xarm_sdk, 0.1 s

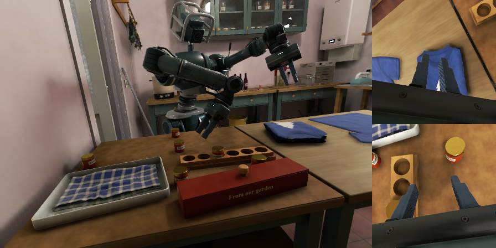R 447 -345 903, -26 -56 -78, -90 44 -2, 57. L 631 -49 1066, 43 -19 -88, -88 -29 -36, 18. Base. Camera 888 -768 1105, -76 60 -26, 64 77 -8
right.set_servo_cartesian([447.3, -344.5, 903.1, -178.9, -38.4, -116.7])
right.set_gripper_position(441)
left.set_servo_cartesian([631.4, -48.5, 1065.7, -157.7, -17.1, -78.5])
left.set_gripper_position(142)
base.move(0.0, 0.0, 0.0)

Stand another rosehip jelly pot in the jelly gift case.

right.set_servo_cartesian([393.6, -335.6, 901.4, -178.9, -36.1, -122.7])
left.set_servo_cartesian([631.3, -48.3, 1065.9, -157.6, -17.1, -78.4])
base.move(0.0, -0.2, 0.0)
